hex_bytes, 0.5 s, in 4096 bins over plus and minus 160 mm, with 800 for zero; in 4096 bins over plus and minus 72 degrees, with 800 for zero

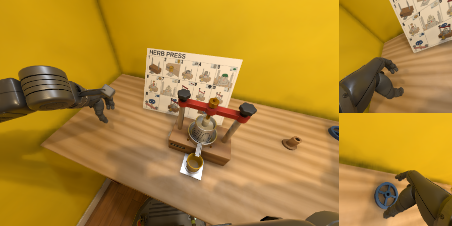R 808 432 285, 0 100 0, 75 0 66, 96, tips 15 -12 123, 24 105 125, 7 106 126, -10 40 66, -21 39 60. L -234 345 297, -1 100 0, 8 0 -100, 52, tips 15 -13 125, 24 -80 126, 7 -80 125, -10 -40 66, -22 -40 60. Base. Head -5 45. Camera 488, 0 76 65, 100 0 0

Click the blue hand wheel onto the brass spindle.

80D7EE839803805974000800800800800800800800800800800800800800800800800800800800800800767800800800800800800800800800800800800800800800800800800800800
